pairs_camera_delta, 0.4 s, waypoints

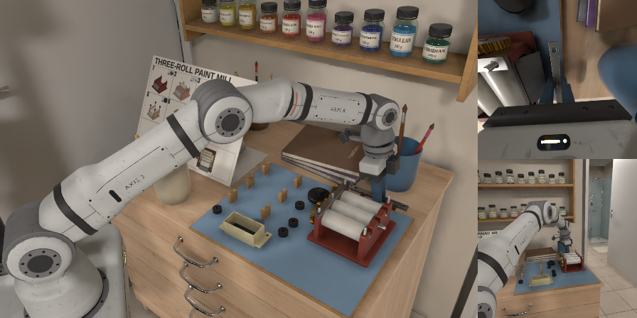R 346 88 1009, 18 85 49, 63 -48 61, 13. Camera 722, -7 -82 -57

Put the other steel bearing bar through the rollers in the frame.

position x=-18 y=-78 z=-89 rotation rx=-1.6 ry=-18.7 rz=-10.8 grip=-13
